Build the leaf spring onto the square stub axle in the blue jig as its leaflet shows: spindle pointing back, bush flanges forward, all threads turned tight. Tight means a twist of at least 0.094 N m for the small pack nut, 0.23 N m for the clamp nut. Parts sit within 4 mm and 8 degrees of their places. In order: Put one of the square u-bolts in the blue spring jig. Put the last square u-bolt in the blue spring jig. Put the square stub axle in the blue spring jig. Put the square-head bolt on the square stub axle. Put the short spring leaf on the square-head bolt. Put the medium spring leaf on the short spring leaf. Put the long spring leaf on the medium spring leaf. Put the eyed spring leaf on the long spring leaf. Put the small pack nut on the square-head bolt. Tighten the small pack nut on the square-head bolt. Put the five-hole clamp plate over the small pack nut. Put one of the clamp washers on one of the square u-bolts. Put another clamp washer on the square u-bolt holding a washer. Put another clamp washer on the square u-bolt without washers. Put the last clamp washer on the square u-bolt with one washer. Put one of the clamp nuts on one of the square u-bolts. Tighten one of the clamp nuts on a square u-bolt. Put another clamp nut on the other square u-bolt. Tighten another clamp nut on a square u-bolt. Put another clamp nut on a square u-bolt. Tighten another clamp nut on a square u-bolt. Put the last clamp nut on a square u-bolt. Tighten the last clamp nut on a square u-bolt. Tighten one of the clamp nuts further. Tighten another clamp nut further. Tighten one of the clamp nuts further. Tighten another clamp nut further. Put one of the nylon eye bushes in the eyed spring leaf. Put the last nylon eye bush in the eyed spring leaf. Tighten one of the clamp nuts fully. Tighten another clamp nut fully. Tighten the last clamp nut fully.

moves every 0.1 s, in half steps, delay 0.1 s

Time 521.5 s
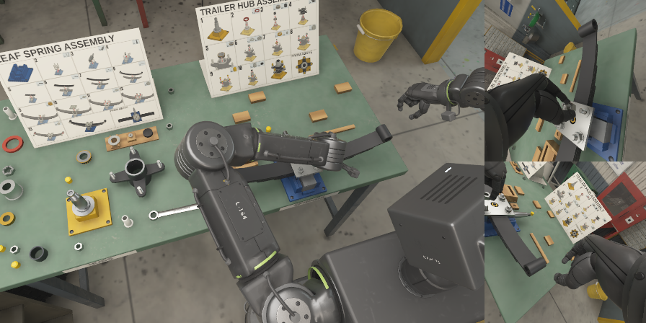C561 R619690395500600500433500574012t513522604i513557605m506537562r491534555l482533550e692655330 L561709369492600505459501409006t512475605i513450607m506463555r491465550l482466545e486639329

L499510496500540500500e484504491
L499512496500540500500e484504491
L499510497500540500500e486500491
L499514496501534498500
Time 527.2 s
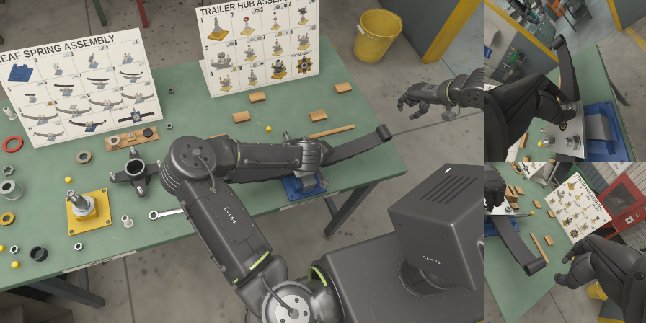C561 R619690395500600500433500574012t513522604i513557605m506537562r491534555l482533550e692655330 L561719369501600509427507432006t513475605i514449607m506463561r491465555l482467549e478647326

Lt496490498i503510497
Lt497490498i502510497
Lt499489499i501510498
Lt497497500i503503500
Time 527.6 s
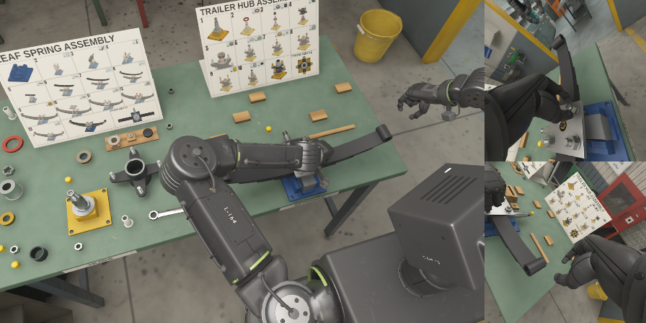C561 R619690395500600500433500574012t513522604i513557605m506537562r491534555l482533550e692655330 L561719369501600509427507432003t507473605i520451607m506463561r491465555l482467549e478647326

Lt496499500i503501500
Lt495501499i504499499
Lt497503500i502497500
Lt503506500i498494500
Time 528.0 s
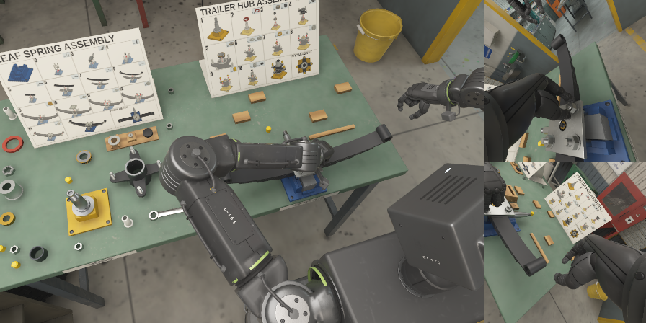C561 R619690395500600500433500574012t513522604i513557605m506537562r491534555l482533550e692655330 L561719369501600509427507432001t502472605i524453607m506463561r491465555l482467549e478647326

Lt509507500i492492500
Lt513505500i489492500
Lt510502499i491495499
L499500497t506497499i496501498
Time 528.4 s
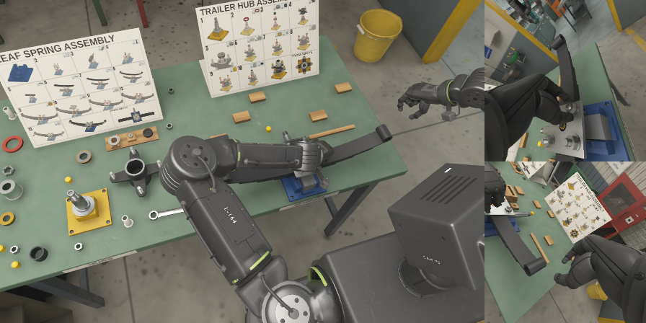C561 R619690395500600500433500574012t513522604i513557605m506537562r491534555l482533550e692655330 L561719369501600509427507433009t509478605i517449608m506463561r491465555l482467549e478647326

Lt502492499i500506498
Lt500490499i501509498
Lt498491499
hold
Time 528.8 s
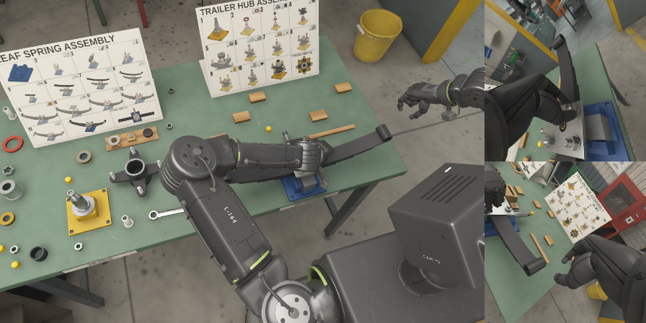C561 R619690395500600500433500574012t513522604i513557605m506537562r491534555l482533550e692655330 L561719369501600509427507432007t514476605i513450607m506463561r491465555l482467549e478647326

Lt497492498i502508497
Lt497491498i503508497
Lt497490498i504509497
Lt497490498i504509497
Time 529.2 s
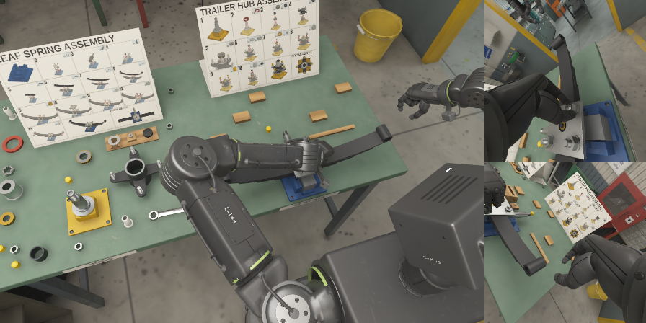C561 R619690395500600500433500574012t513522604i513557605m506537562r491534555l482533550e692655330 L561719369501600509427507432006t511475605i514450607m506463561r491465555l482467549e478647326

Lt498489498i504509497
Lt499489499
Lt500489499i500508498
Lt497498500i502500500
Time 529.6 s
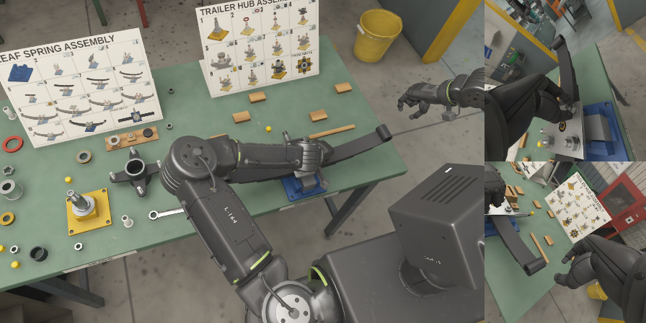C561 R619690395500600500433500574012t513522604i513557605m506537562r491534555l482533550e692655330 L561719369501600509427507432003t506474605i520453607m506463561r491465555l482467549e478647326

Lt496500500i505497500
Lt496502500i504497500
Lt500504500i500494500
Lt507506500i494492500
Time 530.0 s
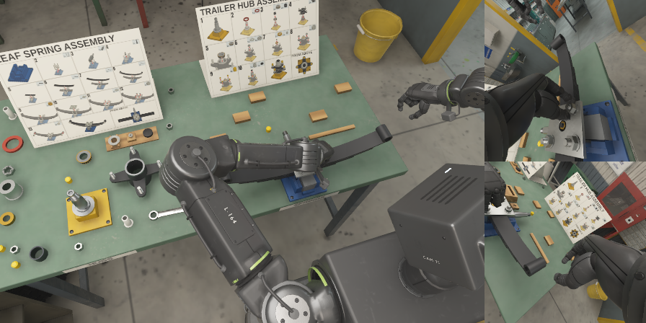C561 R619690395500600500433500574012t513522604i513557605m506537562r491534555l482533550e692655330 L561719369501600509427507432002t501473605i524454607m506463561r491465555l482467549e478647326

Lt512506500i490492500
Lt512504499i490493499
Lt508499499i494499499
Lt503494499i498505498
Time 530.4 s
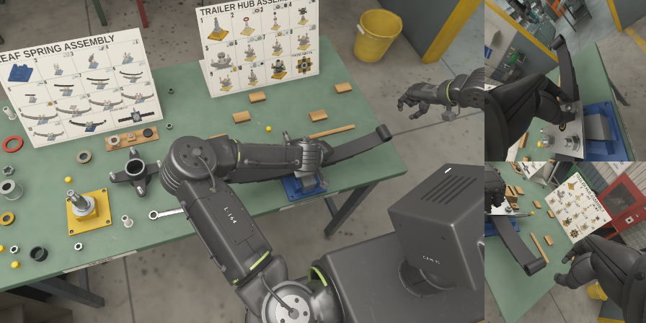C561 R619690395500600500433500574012t513522604i513557605m506537562r491534555l482533550e692655330 L561719369501600509427507432011t511478605i515447608m506463561r491465555l482467549e478647326

Lt501490498i501509498
Lt499491498i502510498
Lt498492498
hold
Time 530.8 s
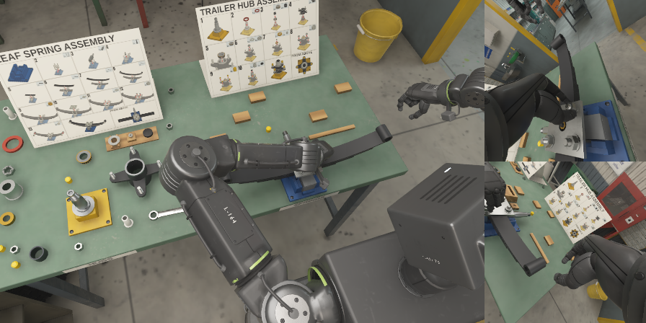C561 R619690395500600500433500574012t513522604i513557605m506537562r491534555l482533550e692655330 L561719369501600509427507432007t514475605i513449607m506463561r491465555l482467549e478647326

Lt497492499i503509498
Lt497491499
Lt496490498i504510497
Lt497489498i503510497
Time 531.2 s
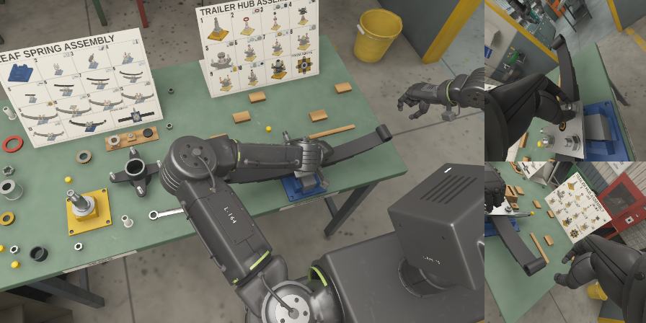C561 R619690395500600500433500574012t513522604i513557605m506537562r491534555l482533550e692655330 L561719369501600509427507432006t511475605i516449607m506463561r491465555l482467549e478647326

Li503510497
Lt500489499i501510498
Lt497497500i502502500
Lt495500500i503499500
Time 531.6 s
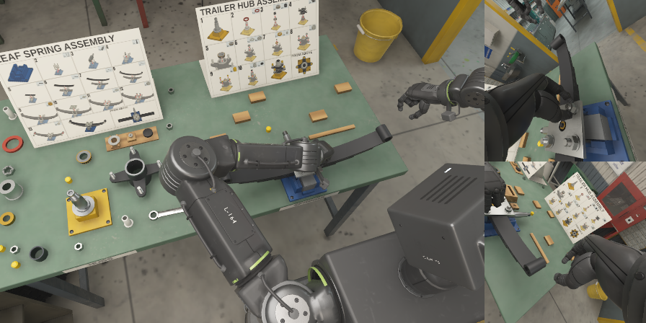C561 R619690395500600500433500574012t513522604i513557605m506537562r491534555l482533550e692655330 L561719369501600509427507432002t505472605i521452607m506463561r491465555l482467549e478647326

Lt495501500i504498500
Lt499503500i502496500
Lt505505500i497493500
Lt510506500i491491500
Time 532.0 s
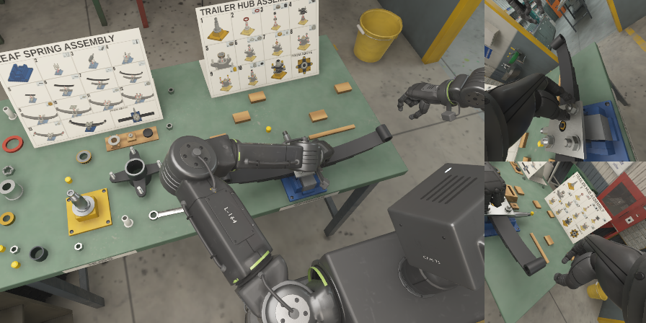C561 R619690395500600500433500574012t513522604i513557605m506537562r491534555l482533550e692655330 L561719369501600509427507432002t500473605i524454607m506463561r491465555l482467549e478647326

Lt512505500i489492500
Lt509501499i492496499
Lt505496499i497502499
Lt502491498i500507498
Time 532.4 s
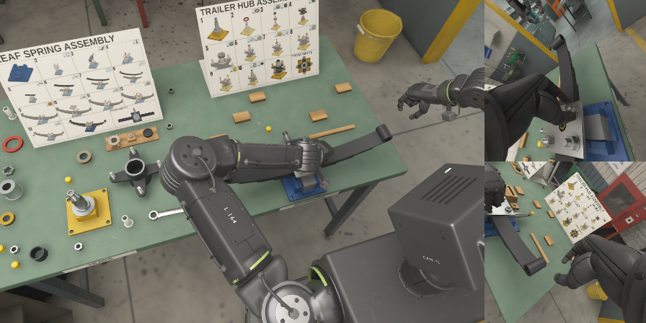C561 R619690395500600500433500574012t513522604i513557605m506537562r491534555l482533550e692655330 L561719369501600509427507432010t512478605i514448608m506463561r491465555l482467549e478647326

Lt500490498i501509497
Lt498491499
Li502508498
Lt497491498
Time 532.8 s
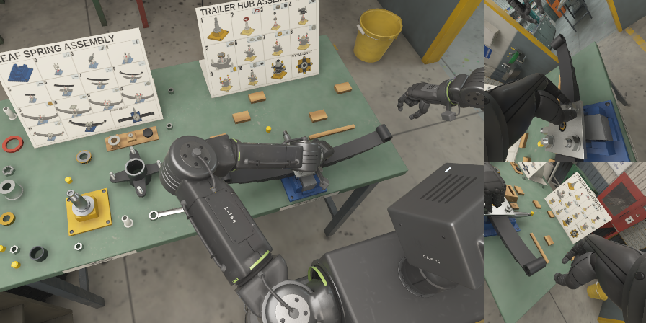C561 R619690395500600500433500574012t513522604i513557605m506537562r491534555l482533550e692655330 L561719369501600509427507432007t513476605i513450607m506463561r491465555l482467549e478647326

Lt497490498i503508498
Lt497490498i504509498
Lt497489498i504509497
Lt498489498i503509497
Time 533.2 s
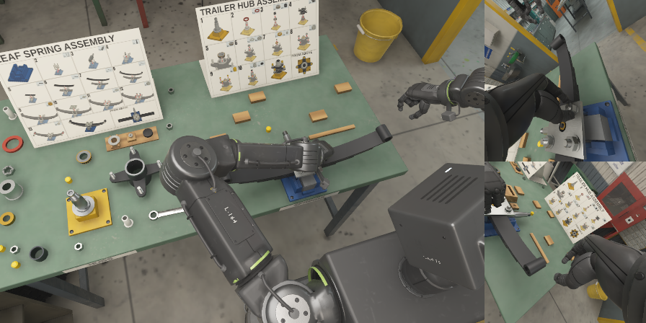C561 R619690395500600500433500574012t513522604i513557605m506537562r491534555l482533550e692655330 L561719369501600509427507432005t509475605i517451607m506463561r491465555l482467549e478647326

Lt499489498i501509497
hold
Lt497498500i503499500
Lt496501500i505497500
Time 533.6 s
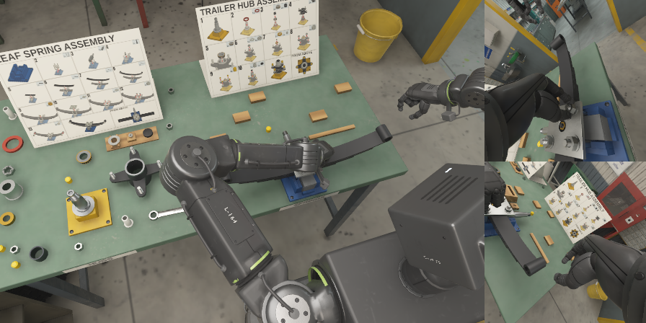C561 R619690395500600500433500574012t513522604i513557605m506537562r491534555l482533550e692655330 L561719369501600509427507432001t504472605i521454606m506463561r491465555l482467549e478647326

Lt497502500i504495500
Lt502504500i499493500
Lt508506500i493492500
Lt512506500i489492500
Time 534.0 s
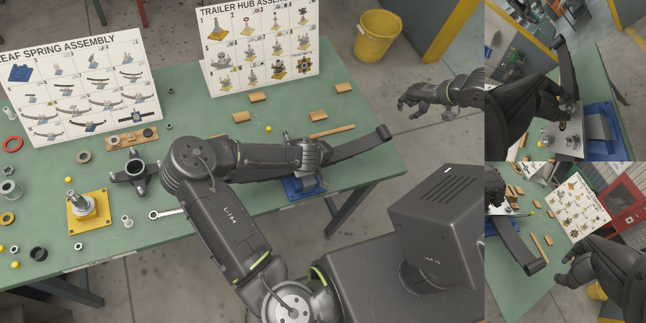C561 R619690395500600500433500574012t513522604i513557605m506537562r491534555l482533550e692655330 L561719369501600509427507432004t502475605i523452607m506463561r491465555l482467549e478647326

Lt511503499i491495499
Lt507498499i495500498
Lt503492499i499505498
Lt501490499i501509498
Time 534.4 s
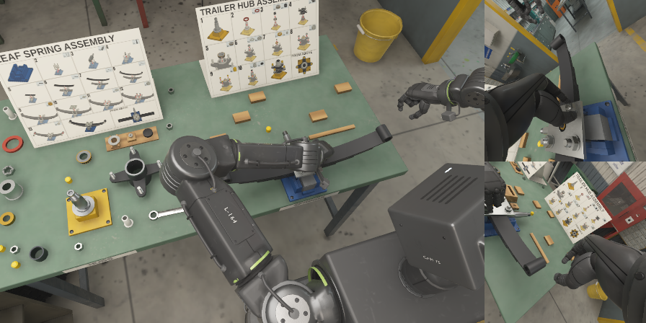C561 R619690395500600500433500574012t513522604i513557605m506537562r491534555l482533550e692655330 L561719369501600509427507432009t514477604i513448607m506463561r491465555l482467549e478647326

Lt498491499i501509498
hold
Lt497492498i502509497
Lt497492498i503509497
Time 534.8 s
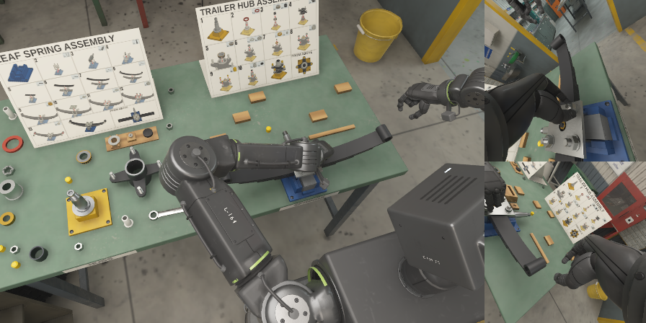C561 R619690395500600500433500574012t513522604i513557605m506537562r491534555l482533550e692655330 L561719369501600509427507432006t513475605i513449607m506463561r491465555l482467549e478647326

Lt496491498i504509497
Lt496490498i504510498
Li504510498
Lt498489499i502510498
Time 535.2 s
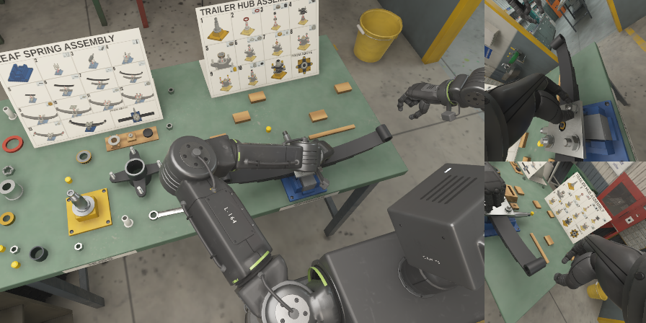C561 R619690395500600500433500574012t513522604i513557605m506537562r491534555l482533550e692655330 L561719369501600509427507432005t508474605i518450607m506463561r491465555l482467549e478647326

Li501510498
Lt496497500i502502500
Lt495500499i504499499
Lt495501499i504498499
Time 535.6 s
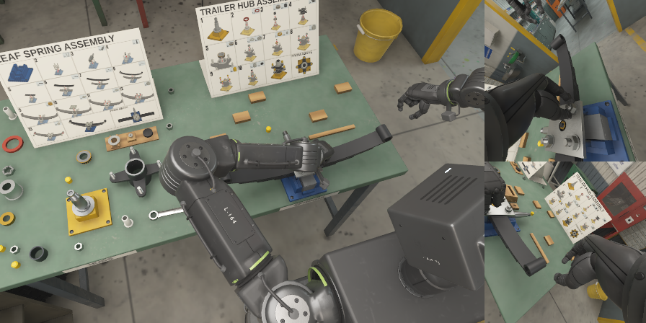C561 R619690395500600500433500574012t513522604i513557605m506537562r491534555l482533550e692655330 L561719369501600509427507432002t503472605i522452607m506463561r491465555l482467549e478647326

Lt499504500i501496500
L499500497t506506500i496493500
Lt511507500i490491500
Lt513505500i490493500
